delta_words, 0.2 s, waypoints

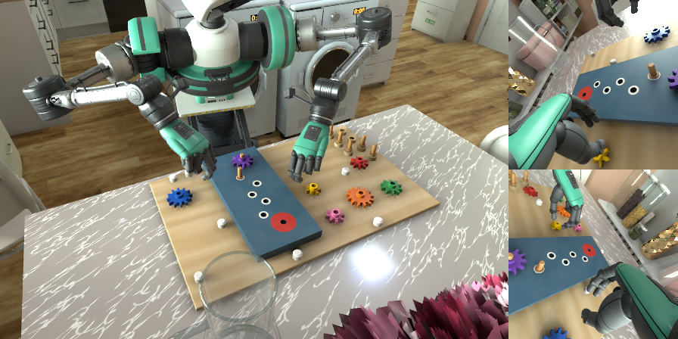R -136 543 637, 1 100 0, 87 0 -49, 27, tips 15 26 124, 24 68 125, 6 68 125, -10 40 66, -21 39 60. L 120 597 691, -1 100 -2, 48 2 87, 27, tips 15 -26 124, 24 -68 125, 7 -68 125, -10 -40 66, -21 -39 59. Base. Camera 1447, 0 65 76, 100 0 0

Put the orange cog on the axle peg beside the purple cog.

R down 1 open 1t500500500i500500500m500500500r500499499l499500499 L right 55 down 6 near 9 tipaway 1 ccw 2 open 1t500500500i500500500m500500500r500500500l500500500 B500500500
